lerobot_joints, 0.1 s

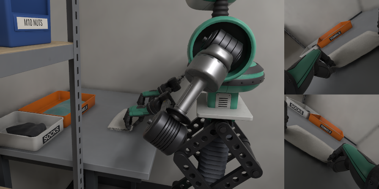R joints -11 76 -39 138 -25 -48 96, 342 -205 27, 31 12 -94, 95 4 31, 0, tips 17 38 124, 22 53 126, 3 50 124, -13 47 122, -28 49 109. L joints 34 37 -87 127 -23 -83 90, 344 5 25, 31 -12 -94, -95 3 -31, 0, tips 15 -38 124, 21 -53 126, 4 -52 124, -12 -47 122, -28 -49 110. Torso joints 308. Base. Camera 106 942 470, 20 -94 -29, -97 -22 5
{"right_j1.pos": -11.4, "right_j2.pos": 76.0, "right_j3.pos": -39.3, "right_j4.pos": 137.5, "right_j5.pos": -25.3, "right_j6.pos": -48.4, "right_j7.pos": 95.7, "right_grip.pos": 0, "right_thumb_x.pos": 16.8, "right_thumb_y.pos": 38.3, "right_thumb_z.pos": 124.4, "right_index_x.pos": 21.6, "right_index_y.pos": 53.0, "right_index_z.pos": 126.4, "right_middle_x.pos": 3.2, "right_middle_y.pos": 50.3, "right_middle_z.pos": 124.3, "right_ring_x.pos": -12.6, "right_ring_y.pos": 47.5, "right_ring_z.pos": 121.8, "right_little_x.pos": -27.5, "right_little_y.pos": 48.9, "right_little_z.pos": 109.4, "left_j1.pos": 33.9, "left_j2.pos": 36.9, "left_j3.pos": -86.6, "left_j4.pos": 126.7, "left_j5.pos": -22.6, "left_j6.pos": -82.6, "left_j7.pos": 90.4, "left_grip.pos": 0, "left_thumb_x.pos": 14.7, "left_thumb_y.pos": -38.0, "left_thumb_z.pos": 124.1, "left_index_x.pos": 21.1, "left_index_y.pos": -52.5, "left_index_z.pos": 126.3, "left_middle_x.pos": 4.1, "left_middle_y.pos": -52.0, "left_middle_z.pos": 124.3, "left_ring_x.pos": -12.5, "left_ring_y.pos": -47.0, "left_ring_z.pos": 121.9, "left_little_x.pos": -27.6, "left_little_y.pos": -49.3, "left_little_z.pos": 109.5, "t1.pos": 307.7, "forward.pos": 0.0, "left.pos": 0.0, "turn_left.pos": 0.0}

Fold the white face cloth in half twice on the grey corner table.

{"right_j1.pos": -11.8, "right_j2.pos": 76.3, "right_j3.pos": -39.2, "right_j4.pos": 137.7, "right_j5.pos": -25.7, "right_j6.pos": -48.5, "right_j7.pos": 96.1, "right_grip.pos": 8, "right_thumb_x.pos": 15.3, "right_thumb_y.pos": 32.8, "right_thumb_z.pos": 122.9, "right_index_x.pos": 21.0, "right_index_y.pos": 64.2, "right_index_z.pos": 125.9, "right_middle_x.pos": 4.3, "right_middle_y.pos": 64.9, "right_middle_z.pos": 125.2, "right_ring_x.pos": -13.2, "right_ring_y.pos": 64.9, "right_ring_z.pos": 122.4, "right_little_x.pos": -28.7, "right_little_y.pos": 67.4, "right_little_z.pos": 110.0, "left_j1.pos": 33.7, "left_j2.pos": 36.9, "left_j3.pos": -86.7, "left_j4.pos": 126.9, "left_j5.pos": -22.9, "left_j6.pos": -82.7, "left_j7.pos": 90.4, "left_grip.pos": 8, "left_thumb_x.pos": 15.3, "left_thumb_y.pos": -31.9, "left_thumb_z.pos": 123.1, "left_index_x.pos": 20.8, "left_index_y.pos": -62.0, "left_index_z.pos": 125.8, "left_middle_x.pos": 4.0, "left_middle_y.pos": -63.7, "left_middle_z.pos": 124.8, "left_ring_x.pos": -13.1, "left_ring_y.pos": -67.0, "left_ring_z.pos": 122.4, "left_little_x.pos": -29.2, "left_little_y.pos": -67.7, "left_little_z.pos": 110.1, "t1.pos": 307.7, "forward.pos": 0.0, "left.pos": 0.0, "turn_left.pos": 0.0}
